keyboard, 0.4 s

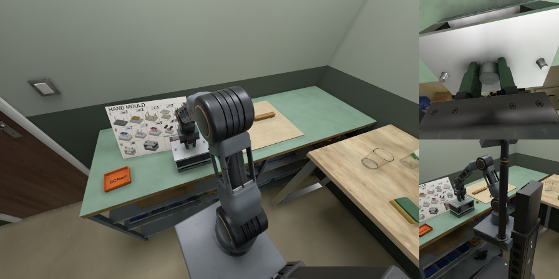R -102 563 475, 0 100 0, 94 0 33, 29. Base. Head -28 48. Camera 696, 0 74 67, 100 0 0

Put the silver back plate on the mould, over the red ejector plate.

> f2 w1 z17
